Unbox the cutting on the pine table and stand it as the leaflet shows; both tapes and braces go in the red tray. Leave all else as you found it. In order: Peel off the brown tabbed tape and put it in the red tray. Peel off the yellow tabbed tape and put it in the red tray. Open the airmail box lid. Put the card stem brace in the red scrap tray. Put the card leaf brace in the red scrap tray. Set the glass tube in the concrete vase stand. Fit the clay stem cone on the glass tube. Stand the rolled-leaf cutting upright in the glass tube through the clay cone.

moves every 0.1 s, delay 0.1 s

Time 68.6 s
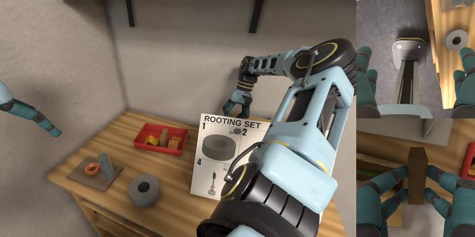C535 R551604392481596481402481503018t519485631i519519631m481518631r481483631e569531328 L425556301500600500556500583112t519566631i519434631m481434631r481566631e434520227 E445535

R431503517503486504500
R431505515506487502500
R431507513508487499500
R430508509510487496500
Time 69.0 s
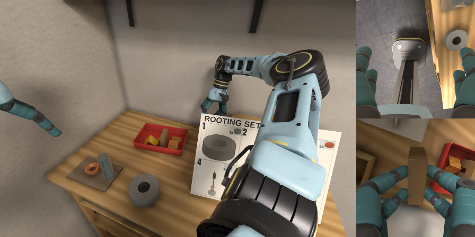C535 R529606397482597482403480488018t519485631i519519631m481518631r481483631e562537335 L425556301500600500556500583112t519566631i519434631m481434631r481566631e434520226 E445535

R429509504511488494500
R428509498512489492500
R429509493513490492500
R437509490512491492500
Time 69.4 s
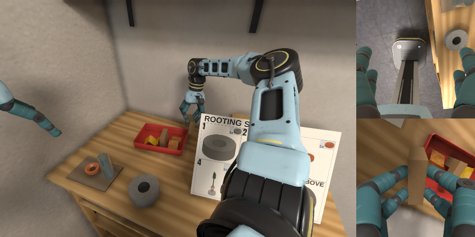C535 R508608398493599492404491474018t519485631i519519631m481518631r481483631e552535339 L425556300500600500556500583112t519566631i519434631m481434631r481566631e434520226 E445535

R449507489511493493500
R467505491
R482502494
R493501497502499500500
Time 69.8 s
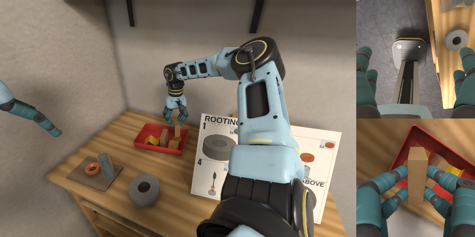C535 R495610395499600500405500468018t519485631i519519631m481518631r481483631e543531339 L426556301500600500556500583112t519566631i519434631m481434631r481566631e435520227 E445535

hold
hold
Rt500513495m500479491
R501499499500498501500
R502499502501492501500
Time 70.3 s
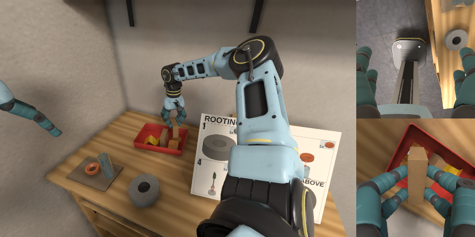C535 R494611395499600501406500467018t519485631i519519631m481518631r481483631e543531339 L426556301500600500556500583112t519566631i519434631m481434631r481566631e434520226 E445535

R503500506501486501500
R504501509502480501500
R504502511502477501500
R504502512503476501500
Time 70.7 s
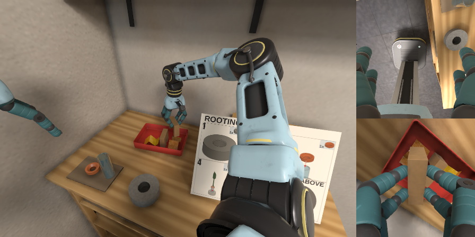C535 R495611398498600502412499453018t519485631i519519631m481518631r481483631e543533340 L426556301500600500556500583112t519566631i519434631m481434631r481566631e434520226 E445535

R504502512503476501500
R504502511503476501500
R504501511503476501500
R504501511502476501500
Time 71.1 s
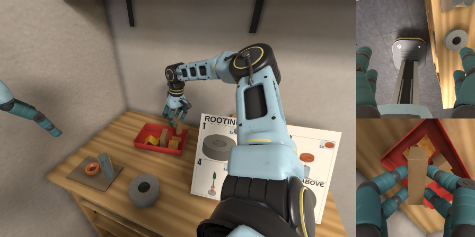C535 R496612402496600504427499432018t519485631i519519631m481518631r481483631e544536341 L426556301500600500556500583112t519566631i519434631m481434631r481566631e434520226 E445535

R503501512502476501500
R504502512502476501500
R504502512503476501500
R504502511503476501500
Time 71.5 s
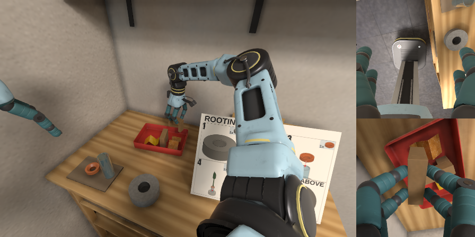C535 R497613406493600504447500415018t519485631i519519631m481518631r481483631e543539343 L426556301500600500556500583112t519566631i519434631m481434631r481566631e434520226 E445535

R504502510503476501500
R503503509503476501500
R503506508503478501500
R502516507502484501500
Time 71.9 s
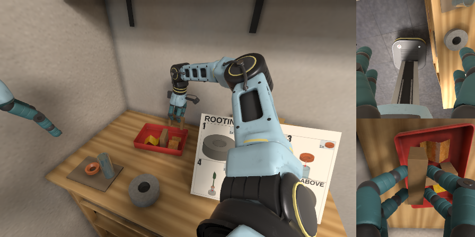C535 R498614410491599505471502404018t519485631i519519631m481518631r481483631e542541344 L426556301500600500556500583112t519566631i519434631m481434631r481566631e434520226 E445535

R502526505
R502534503501496500500
R501537501
R501533499
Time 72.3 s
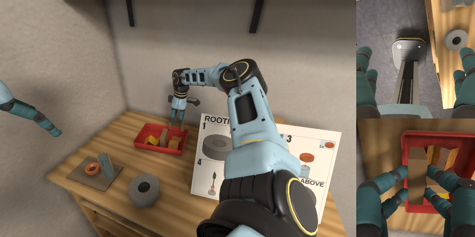C535 R498622412490599505482503402018t519485631i519519631m481518631r481483631e539545345 L426556301500600500556500583112t519566631i519434631m481434631r481566631e434520226 E445535

R501527498
R501516498
R500508498
R500502498
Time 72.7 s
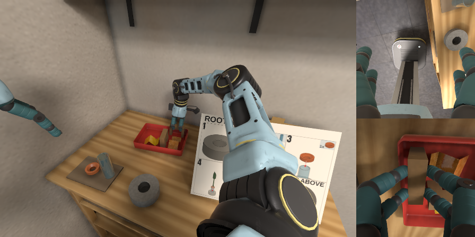C535 R498631412490599505482503402018t519485631i519519631m481518631r481483631e537548346 L426556300500600500556500583112t519566631i519434631m481434631r481566631e434520226 E445535

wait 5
R501498498
hold
Rt500513496i500478491r500519492
hold
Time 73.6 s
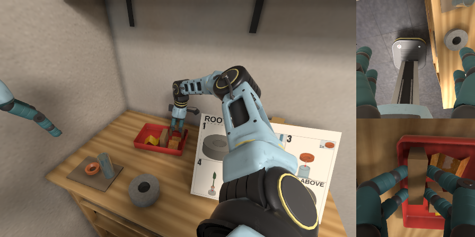C535 R498631412490599505482503402018t519485631i519519631m481518631r481483631e537548346 L426556300500600500556500583112t519566631i519434631m481434631r481566631e434520226 E445535

hold
Rt500506497i500489496m500489496r500510496
Rt500500499i500501500m500501500r500501500
Rt500498500i500502500m500502500r500498500
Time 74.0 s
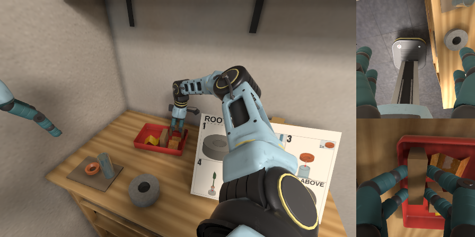C535 R498631412490599505482503402020t519484631i519520631m481518631r481482631e537548346 L426556300500600500556500583112t519566631i519434631m481434631r481566631e434520226 E445535

Rt500496500i500504500m500504500r500496500
R500498497t500488500i500510500m500509500r500489500
Rt500477499i500520500m500520499r500479500
Rt500482500i500515500m500516500r500483500
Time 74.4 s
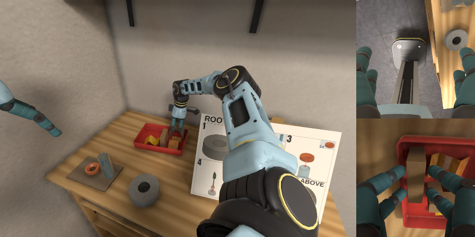C535 R498631412490599505482503402040t519473631i519529631m481527632r481473631e538548346 L426556300500600500556500583112t519566631i519434631m481434631r481566631e434520226 E445535

Ri500509500r500489500
Rt500498500
hold
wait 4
R501494498
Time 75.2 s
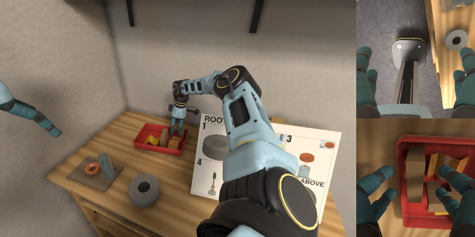C535 R498631412490599505482503402059t519463631i519538631m481538632r481463631e538548346 L426556300500600500556500583112t519566631i519434631m481434631r481566631e434520226 E445535

R501486498
R501476498
R501466498
R501467498
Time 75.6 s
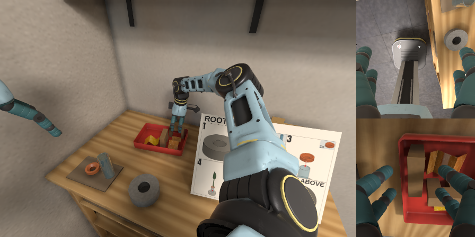C535 R498625412490599505482504402059t519463631i519538631m481538632r481463631e539546345 L426556300500600500556500583112t519566631i519434631m481434631r481566631e434520226 E445535

R500476498
hold
hold
hold
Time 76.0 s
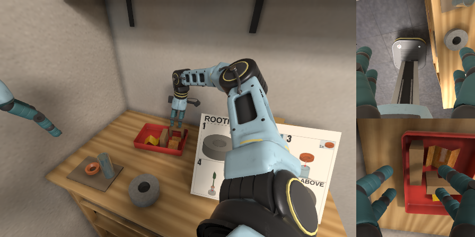C535 R498620412490599505482503402059t519463631i519538631m481538632r481463631e540544344 L426556301500600500556500583112t519566631i519434631m481434631r481566631e434520226 E445535

hold
B502502500
B507510499
R500499498 B514521498
B521532498
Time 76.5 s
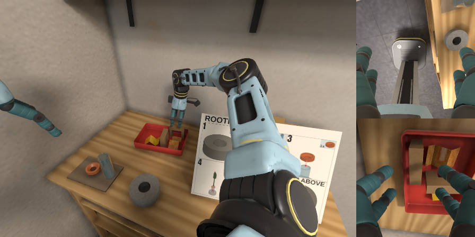C535 R497620412490599505482503402059t519463631i519538631m481538632r481463631e536543343 L425555300500600500556501583112t519566631i519434631m481434631r481566631e431520225 E445535

B527541497
B532547496
B535551496
B536553496
